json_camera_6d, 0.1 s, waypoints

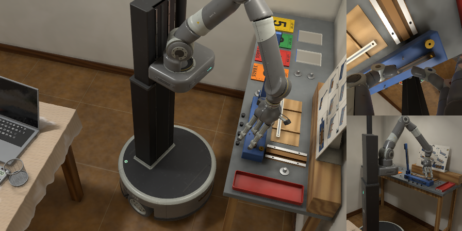R 396 65 1841, -5 65 76, -75 47 -46, 28, tips 0 -27 158, 30 118 163, 0 24 160, -30 118 163. Base. Camera 1495, 2 -67 -74
{"arm": {"position": [0.396, 0.065, 1.841], "rotation": [0.654, 0.594, -0.467, -0.754, 0.472, -0.456], "gripper": 0.028, "thumb": [0.000, -0.027, 0.158], "index": [0.030, 0.118, 0.163], "middle": [0.000, 0.024, 0.160], "ring": [-0.030, 0.118, 0.163]}, "base": [0.000, 0.000, 0.000]}

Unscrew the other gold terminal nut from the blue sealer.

{"arm": {"position": [0.404, 0.022, 1.880], "rotation": [0.057, 0.801, -0.597, -0.998, 0.029, -0.057], "gripper": 0.027, "thumb": [0.000, -0.025, 0.157], "index": [0.030, 0.124, 0.157], "middle": [0.000, 0.025, 0.160], "ring": [-0.030, 0.123, 0.158]}, "base": [0.000, 0.000, 0.001]}
